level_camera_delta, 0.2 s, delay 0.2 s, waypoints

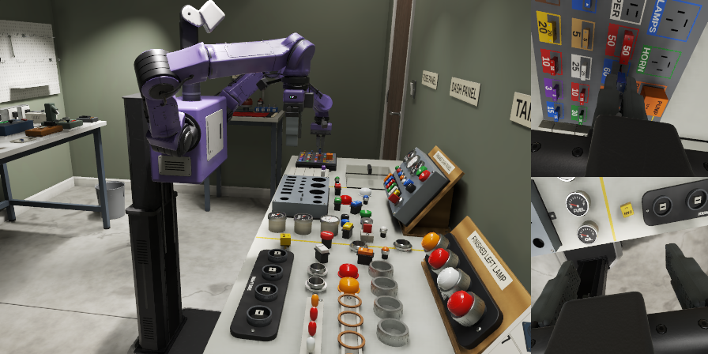R 76 216 1077, 0 100 0, -17 0 -99, 94. L 261 446 1946, 0 100 0, 99 0 -17, 8. Base. Camera 520, 0 29 96, 100 -1 0

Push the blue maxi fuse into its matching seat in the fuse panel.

R500500500 L500504500500500500492 B500500500
